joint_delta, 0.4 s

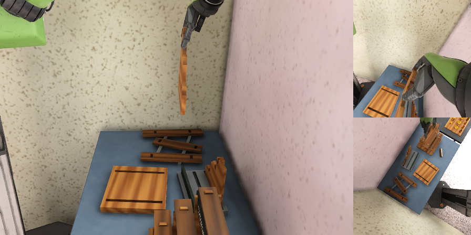R joints -34 125 63 88 95, 448 -427 608, -23 24 -94, 48 87 11, 51, tips 15 0 125, 15 87 126, 6 44 63, -10 43 56. Torso joints 907. Base. Camera -19 -1207 800, 45 78 -44, 87 -48 4

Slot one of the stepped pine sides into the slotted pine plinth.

R493482522456514485t501525500i502477498m500500500r500500500 B500500500
